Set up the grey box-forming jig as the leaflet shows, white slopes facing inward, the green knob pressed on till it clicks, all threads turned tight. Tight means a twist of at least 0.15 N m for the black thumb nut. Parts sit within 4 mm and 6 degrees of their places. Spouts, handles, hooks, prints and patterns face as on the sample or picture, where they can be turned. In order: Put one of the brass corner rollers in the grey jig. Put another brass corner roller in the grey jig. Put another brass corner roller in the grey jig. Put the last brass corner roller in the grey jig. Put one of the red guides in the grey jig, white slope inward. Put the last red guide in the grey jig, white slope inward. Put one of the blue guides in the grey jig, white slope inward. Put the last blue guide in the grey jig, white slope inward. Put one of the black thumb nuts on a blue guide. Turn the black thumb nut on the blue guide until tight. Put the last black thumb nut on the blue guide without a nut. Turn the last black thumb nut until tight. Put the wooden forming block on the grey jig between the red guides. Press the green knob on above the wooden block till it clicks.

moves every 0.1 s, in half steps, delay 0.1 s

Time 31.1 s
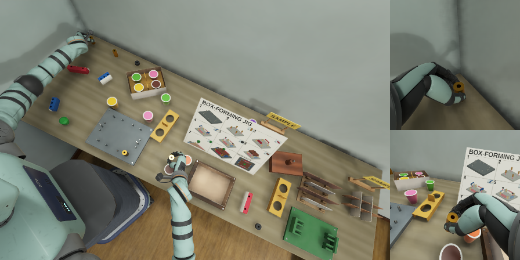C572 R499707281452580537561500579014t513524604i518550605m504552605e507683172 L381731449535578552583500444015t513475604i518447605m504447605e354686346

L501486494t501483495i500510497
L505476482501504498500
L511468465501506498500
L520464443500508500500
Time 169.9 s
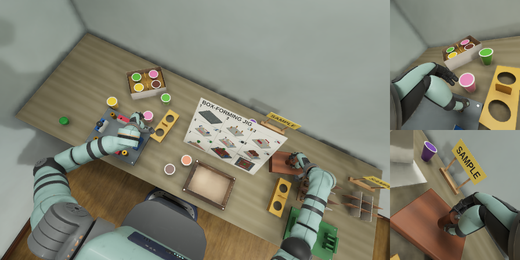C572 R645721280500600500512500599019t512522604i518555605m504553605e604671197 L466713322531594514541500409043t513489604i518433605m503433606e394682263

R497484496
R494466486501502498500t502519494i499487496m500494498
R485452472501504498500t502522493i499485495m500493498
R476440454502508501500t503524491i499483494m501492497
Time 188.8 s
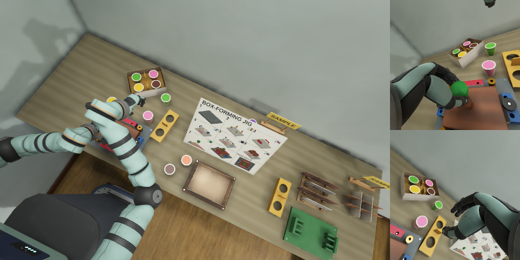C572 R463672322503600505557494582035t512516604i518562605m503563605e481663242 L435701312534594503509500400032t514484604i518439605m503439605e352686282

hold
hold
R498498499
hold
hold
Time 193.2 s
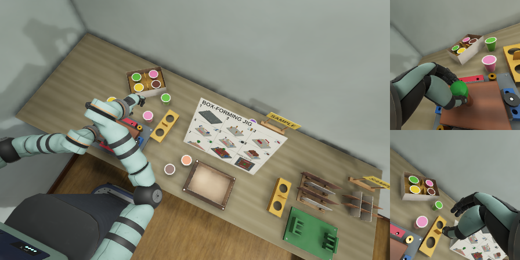C572 R463672322503600505557494582035t512516604i518562605m503563605e481663242 L435707312531595503509500400031t512482604i518439605m503439605e351687282

L499502497
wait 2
Lt504471490i499520494m501512496
L499498497500498500500t501489498i499507499m500504499
L499498497500496500500t500501500i500499500m500499500
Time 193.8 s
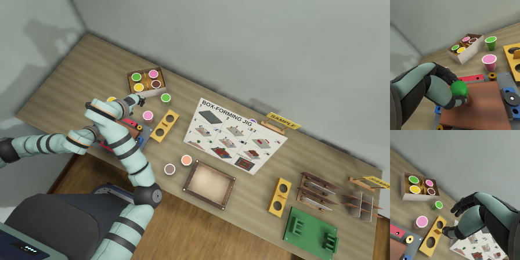C572 R463672322503600505557494582035t512516604i518562605m503563605e481663242 L434707312531595503509500400031t513483604i519439605m503439605e351687281

Lt500501500i500499500m500499500
L499498497500498500500t500501500i500498500m500498500
R500496500 L499496497500496500500t500502500i500498500m500498500
R502486505 L499494497t500506500i500495500m500495500
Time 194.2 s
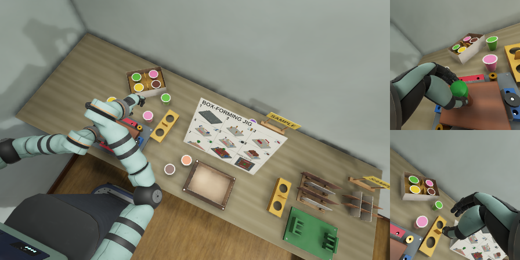C572 R463672322503600505557494582035t512516604i518562605m503563605e481663242 L435707312531595503511500401037t513485604i519436605m503436606e352688281

R506474514 L499488497t500508500i499491500m500492500
R516456531 L500476500t500506500i499494500m500495500
R523440548 L503466504500502500500t500502500i499498500m500498500
R525436556 L507456513500504500500i500502500e514480516
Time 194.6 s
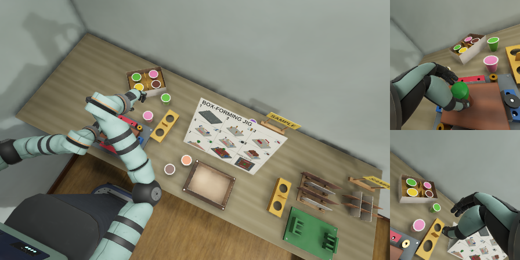C572 R466665328503600505557494582035t512516604i518562605m503563605e480654247 L435704312531595503512500401050t513492604i518428606m503429606e354687281

R527442557 L509444525500504500500e518470525
R522458545 L517436540e526462532
R513476527 L523434550500502500500e532454534
R508488511 L525440551
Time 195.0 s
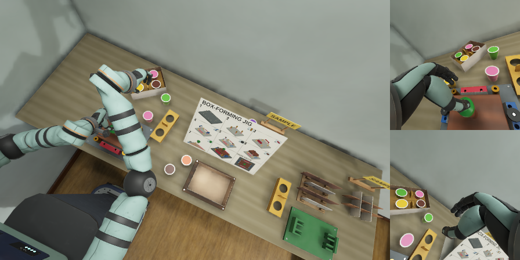C572 R471656339503600504557495582035t512516604i518562605m503563605e477641252 L438692319531595502509499400049t513491604i518430606m503430606e360679287

L524452549
L517466536503500499500
L509480522
L503490511
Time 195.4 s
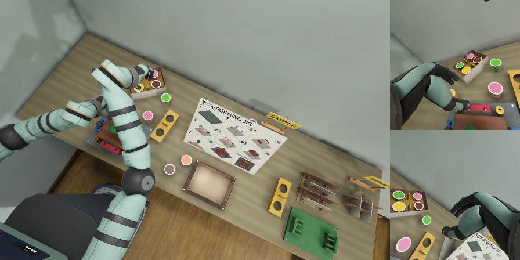C572 R472655340503600505557494582035t512516604i518562605m503563605e477641252 L443683329531595502509500400049t513491604i518430606m503430606e364672291

hold
hold
hold
hold
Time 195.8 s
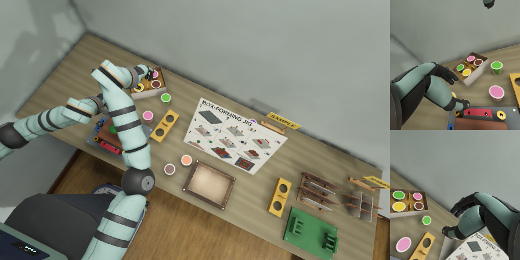C572 R472655340503600505557494582035t512516604i518562605m503563605e477641252 L443683330531595503509500400049t513491604i518430606m503430606e364672291

hold
hold
hold
hold
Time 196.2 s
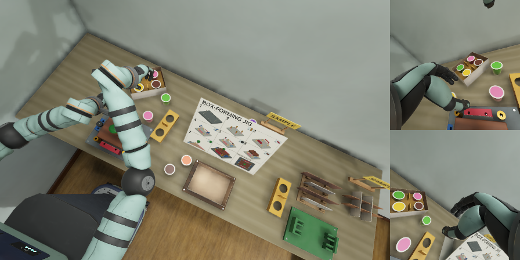C572 R472655340503600505557494582035t512516604i518562605m503563605e477641252 L443683330531595503509500400049t513491604i518430606m503430606e364672291

hold
hold
hold
hold
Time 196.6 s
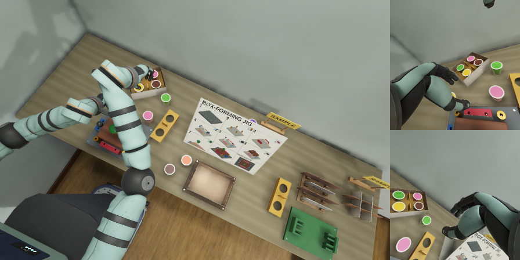C572 R472655340503600505557494582035t512516604i518562605m503563605e477641252 L443683330531595503509500400049t513491604i518430606m503430606e364672291

done
